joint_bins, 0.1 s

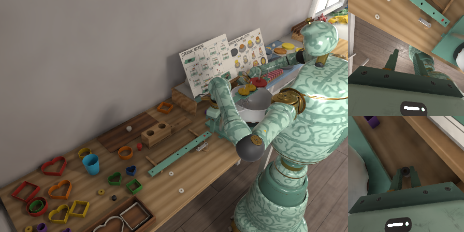R joints 73 43 -101 79 -70 30 -63, 547 -166 853, 29 62 -73, 91 -42 0, 21. L joints 85 104 -63 136 -120 125 5, 257 418 1122, -1 1 -100, 25 -97 -1, 40. Torso joints 373. Base. Camera -273 1162 1943, 56 -52 -65, -68 -73 0

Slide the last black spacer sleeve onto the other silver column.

130 131 127 132 127 129 129 0 128 128 128 128 128 128 128 92 128 128 128 128
